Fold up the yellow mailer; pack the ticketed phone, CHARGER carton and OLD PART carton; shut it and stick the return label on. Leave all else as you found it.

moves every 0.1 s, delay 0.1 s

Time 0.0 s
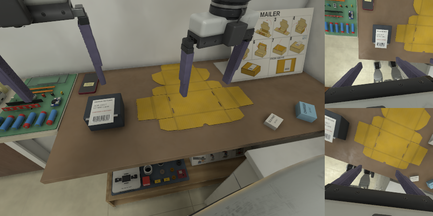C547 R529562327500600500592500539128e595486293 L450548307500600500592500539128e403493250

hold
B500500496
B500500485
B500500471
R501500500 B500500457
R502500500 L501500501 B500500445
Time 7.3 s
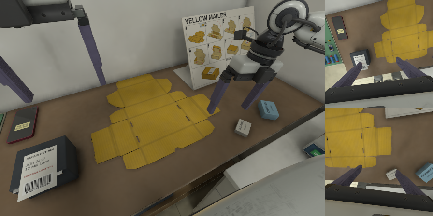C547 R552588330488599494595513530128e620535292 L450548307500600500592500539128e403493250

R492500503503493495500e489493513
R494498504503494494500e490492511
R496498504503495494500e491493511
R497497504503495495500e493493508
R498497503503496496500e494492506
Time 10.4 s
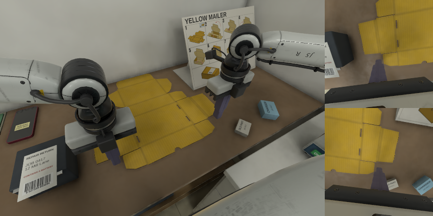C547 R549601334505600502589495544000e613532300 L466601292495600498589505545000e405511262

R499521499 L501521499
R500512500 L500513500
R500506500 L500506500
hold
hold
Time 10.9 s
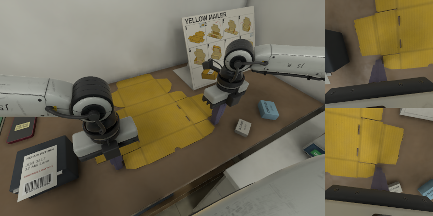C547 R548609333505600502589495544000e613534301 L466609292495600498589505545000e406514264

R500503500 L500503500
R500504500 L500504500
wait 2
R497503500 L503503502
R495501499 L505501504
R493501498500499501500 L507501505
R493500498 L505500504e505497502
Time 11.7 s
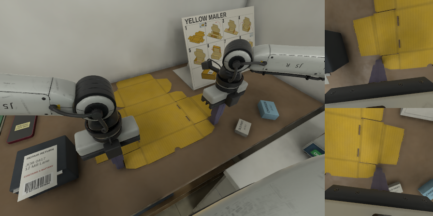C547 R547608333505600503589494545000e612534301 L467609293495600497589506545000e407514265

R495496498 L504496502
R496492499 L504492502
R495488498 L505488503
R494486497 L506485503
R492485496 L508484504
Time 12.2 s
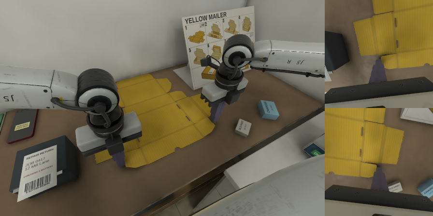C547 R546605333506600503589494545000e612533302 L468605293494600497589507545000e408512265

R490484495 L510483505
R487485493e494492505 L513484507
R485487492499500502500 L515486508501500498500
R482492491497500506500 L518492510503500493500
R479498490494499511500 L521498511506500488500
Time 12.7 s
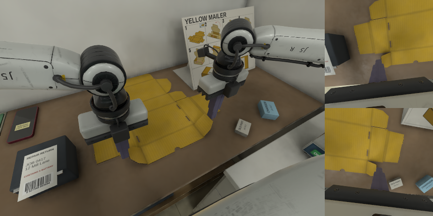C547 R540596330502600502589497545000e609530304 L474596296498600498589503545000e411509265

R478504489493499514500 L522504512507500486500
R478506488493500515500 L523505512508500485500
R477508488493500514500 L524508512507500486500e490511498
R477511489493500513500 L523511511506500488500
R480514490495500509500 L520514510505500491500
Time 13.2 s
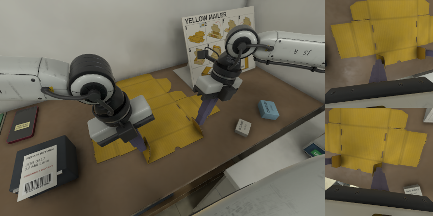C547 R529599324480597490587523544000e612532302 L485599302520597510587478544000e406514264

R483516492497500506500 L517516508503500494500
R488514494 L512514506501500497500
R493511496 L507511504
R497506498 L503506502
R500501500500500499500 L500501500
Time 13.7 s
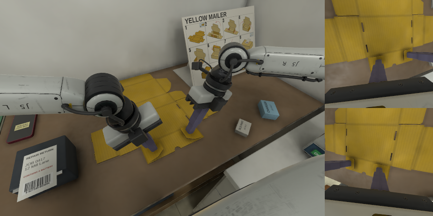C547 R522606320473595486585531543000e611535303 L492606305527595513585470543000e408520267

R508490504503500495500 L492490496498500505500
R517480509505500490500 L483480492495500510500
R525478513507500487500e497487502 L475478488494500513500
R526481518507500487500e498489502 L470481488493500513500
R512484529504500492500e489491509 L469484507495500509500
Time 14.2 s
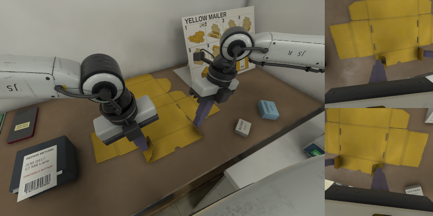C547 R532597326489599495589512545000e610531304 L482598301511599505589488545000e410512265

R496488542e479491517 L469487529
R491495550e474494520 L465495538
R493500552e474499519 L461501536
R497503552 L460504533
R498505553 L460505533
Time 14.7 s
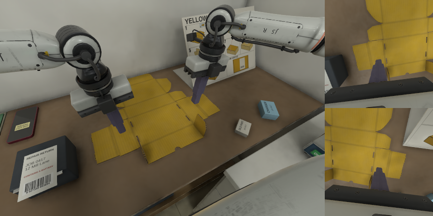C547 R529595352492600495589509545000e597529313 L462595318508600503589492545000e405515264

R498507553 L460507533
R497511550 L461510532
R496525537 L472524524
R496538522502500498500 L485537515500500501500
R498530510505500493500 L495529508498500507500
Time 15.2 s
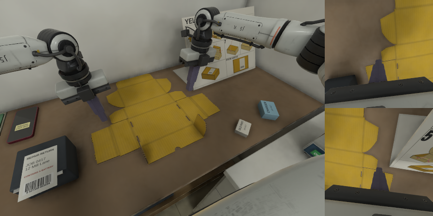C547 R528605374493600495589508545000e582534321 L446606332508600502589492545000e405525266

R499514503507500488500 L500513503495500513500
R497503499506500491500 L504502501496500510500
R496501498 L506501502
R495501498 L505501503
R496500498 L506500503
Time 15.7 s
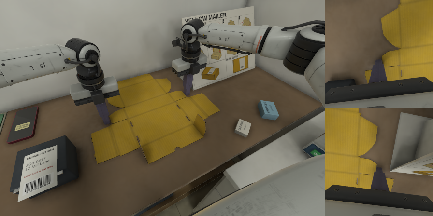C547 R526609374505600502589494545000e578534322 L447609334495600497589506545000e415526271

R497496498 L505497502
R497492498 L505492501
R495488498 L505488501
R494486497e498490500 L506485502
R492485496 L509484504e507489501
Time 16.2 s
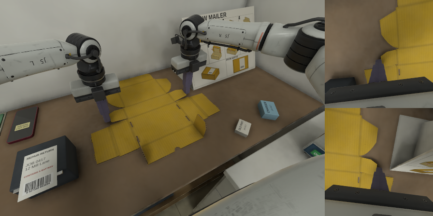C547 R526604373506600503589494545000e578531322 L447604334495600497589506545000e416524271

R490484495 L511483505e509489502
R487484494 L514483506
R485487493499500502500 L515487507501500498500
R482492491497500506500 L519492508504500494500
R479498490494500511500 L522498510506500489500
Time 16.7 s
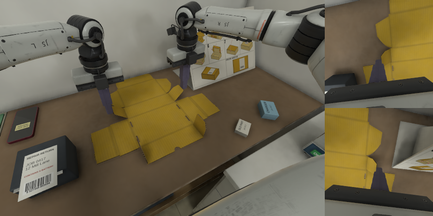C547 R520596371502600502589497545000e576527322 L453596337497600499589503546000e419520273

R477506489493500514500 L524505512507501486500
R477507489493500515500 L523506512507500485500
R476508488493500514500 L524508511507500486500
R477511488493500513500 L523511512507500488500
R480515490495500510500 L521515510505500491500
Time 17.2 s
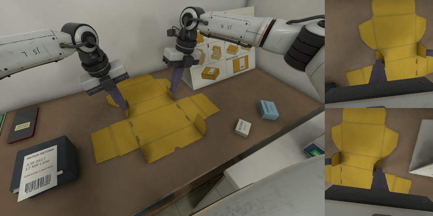C547 R507600364478597489586525543000e578533322 L466600343522597511587475544000e414527271

R484516492497500506500 L517516508503500494500
R488514494 L512514506
R492511496 L507510504
R496507498 L504506502
R500501499 L501501500
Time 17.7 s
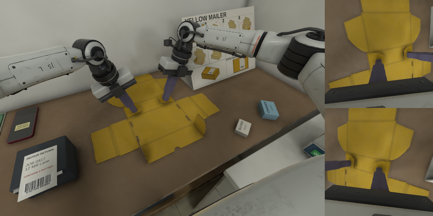C547 R502606361473595486585531543000e577537322 L471606346527595514585470543000e416531272

R508490504503500495500 L492490496498500504500
R517480509505500490500 L482480492495500510500
R525478513507500487500 L475478488493500513500
R529482514507500487500 L472482486493500513500
R519490510504500491500 L481490490496500509500
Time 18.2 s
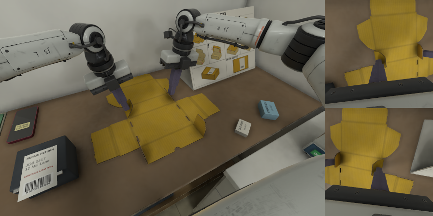C547 R511598366489599495589512545000e577530322 L462598341511599505589488545000e418524272

hold
R500500500
R500500500 L500500500
hold
hold
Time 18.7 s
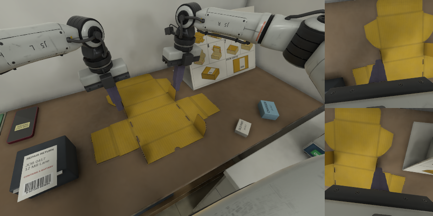C547 R513597367492600496589509545000e576530322 L460597340508600504589491545000e418523272

R510485489499500499500 L509483500502500495500
R521472477498500497500 L520468498504500490500
R524478465498500497500 L532473492506500488500
R521493456497499497500 L540490487506499488500e486494492
R520500452496499496500e528498487 L544500486506499488500
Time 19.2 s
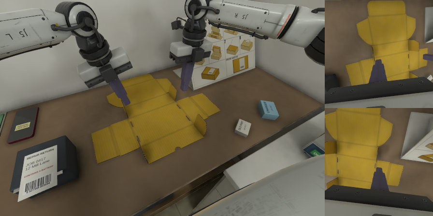C547 R521589356496600494589506545000e585526319 L471588338521597511587476544000e414519270

R520500451496500496500e525497487 L543504485506500489500
R520500450496500496500e525499486 L539513487505500488500
R520502450496500496500e523501486 L534523490505500488500
R519502451496500496500 L522534496506500488500
R519504452496500496500 L512539500506500489500
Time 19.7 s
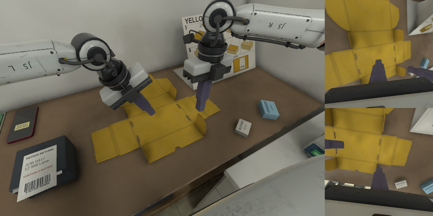C547 R533589326503599489589502545000e601526310 L492597332543588522578452540000e407526268

R515517461496500496500 L504532501503500493500
R511529472496499497500 L501520500
R506523485 L499515501
R502508495499500499500 L499513500
R498502504 L499512499
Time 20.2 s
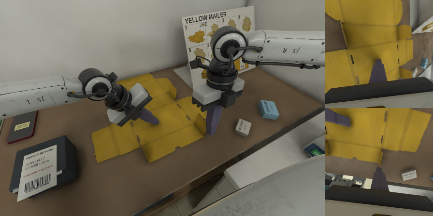C547 R538598314508599485589500546000e606530308 L494607332549583525574445538000e405534267

R496502510
R495498511
R494492510
R493489514 L499511499
R491487518
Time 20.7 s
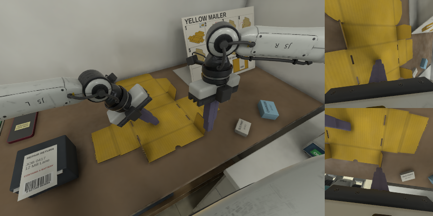C547 R536596318509598484589500546000e603529310 L493607333549583526574445538000e405534267

R488488522e487491508
R487490524
R486495526
R486500527
R486506527
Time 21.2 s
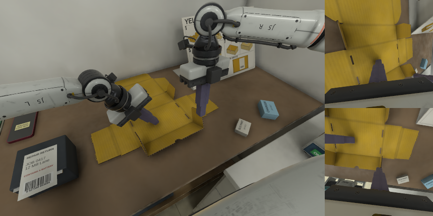C547 R530589328509598484589500545000e596526314 L493607333549583526574445538000e405534267

R487511527
R489515524 L500511498498501501500
R491517520
R493517516
R495517513
